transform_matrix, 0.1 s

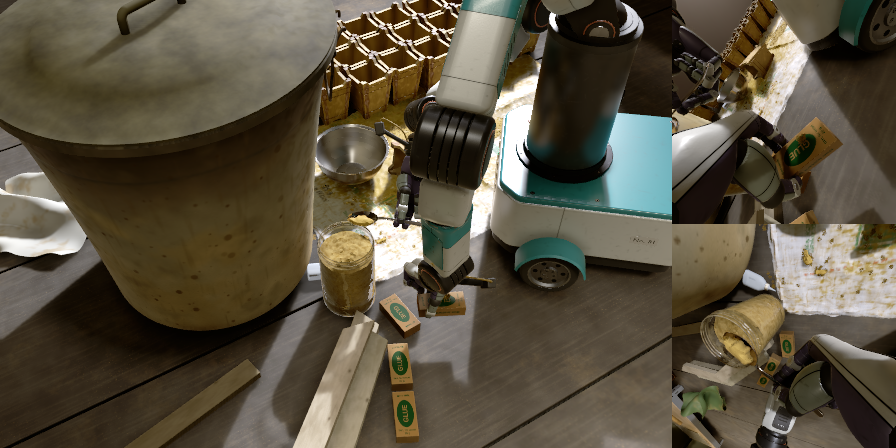R 305 251 212, 0 100 -8, 2 -8 -100, 0, tips 15 41 121, 24 53 121, 6 55 122, -8 29 64, -17 31 56. L 237 342 86, 10 15 -98, -26 96 12, 36, tips 15 -19 122, 24 -71 123, 6 -71 122, -8 -28 65, -16 -31 57. Camera 183 1193 1204, 18 -67 -72, -98 -22 -4
right matrix: 1.000 0.020 0.002 0.305 -0.001 -0.078 0.997 0.251 0.020 -0.997 -0.078 0.212; gripper: 0.000; thumb: 0.015 0.041 0.121; index: 0.024 0.053 0.121; middle: 0.006 0.055 0.122; ring: -0.008 0.029 0.064; little: -0.017 0.031 0.056
left matrix: -0.960 -0.260 0.099 0.237 -0.245 0.959 0.146 0.342 -0.133 0.116 -0.984 0.086; gripper: 0.036; thumb: 0.015 -0.019 0.122; index: 0.024 -0.071 0.123; middle: 0.006 -0.071 0.122; ring: -0.008 -0.028 0.065; little: -0.016 -0.031 0.057

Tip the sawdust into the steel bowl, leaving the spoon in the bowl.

right matrix: 0.998 -0.061 0.005 0.306 -0.010 -0.072 0.997 0.281 -0.061 -0.996 -0.072 0.220; thumb: 0.017 0.051 0.117; index: 0.022 0.047 0.119; middle: 0.006 0.051 0.120; ring: -0.008 0.029 0.063; little: -0.017 0.031 0.057
left matrix: -0.961 -0.258 0.098 0.237 -0.243 0.959 0.147 0.342 -0.132 0.118 -0.984 0.086; gripper: 0.022; thumb: 0.016 -0.030 0.119; index: 0.023 -0.063 0.122; middle: 0.006 -0.067 0.121; ring: -0.008 -0.028 0.063
